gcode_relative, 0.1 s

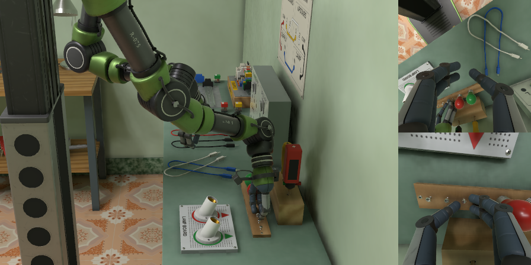R 498 -52 27, 0 4 -100, -16 99 4, 15, tips 0 -16 145, 12 16 147, -12 16 147. L 313 156 155, 0 0 -100, 58 81 0, 16, tips 0 17 145, 12 -16 147, -12 -16 147. Base. Camera 227 -1395 906, 6 91 -42, 100 -6 1

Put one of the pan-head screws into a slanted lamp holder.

T1 G91 G1 X0.0 Y0.0 Z0.0 A0.0 B0.0 C0.0 S9.4
T1 M100 (thumb) 0.0 4.5 0.0
T1 M100 (index) 0.0 -4.9 0.4
T1 M100 (middle) 0.0 -5.3 0.2
T2 G91 G1 X0.0 Y0.0 Z0.0 A0.0 B0.0 C0.0 S15.9
